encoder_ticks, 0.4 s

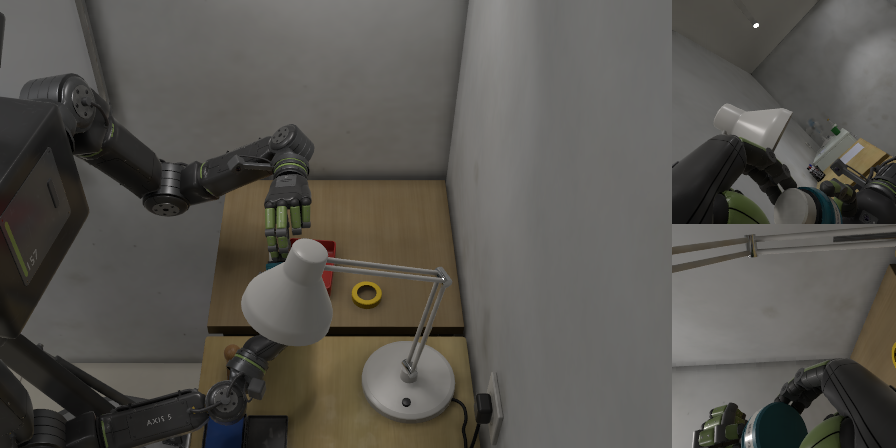R joints 14 3 -29 82 -55 45 -158, 444 99 230, -22 75 62, 83 48 -28, 50, tips 14 14 124, 24 80 125, 6 79 125, -10 43 56, -22 42 51. L joints 18 21 6 104 102 -83 -63, 438 131 259, 22 -73 -64, -4 65 -75, 31, tips 15 -24 124, 24 -71 125, 6 -68 125, -10 -43 56, -22 -42 51. Torso joints 434. Base. Camera 709 -766 1281, -14 69 -71, 98 19 0
2203,2083,1719,2976,1419,2556,252,50,14,14,124,24,80,125,6,79,125,-10,43,56,-22,42,51,2248,2283,2118,3233,3211,1105,1329,31,15,-24,124,24,-71,125,6,-68,125,-10,-43,56,-22,-42,51,434,0,0,2048

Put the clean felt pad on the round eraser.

2203,2083,1719,2976,1419,2556,252,36,16,40,119,22,66,123,7,69,123,-10,43,56,-21,41,51,2247,2279,2114,3232,3206,1109,1326,16,16,-36,122,23,-63,124,6,-64,124,-10,-44,55,-21,-41,51,434,0,0,2048
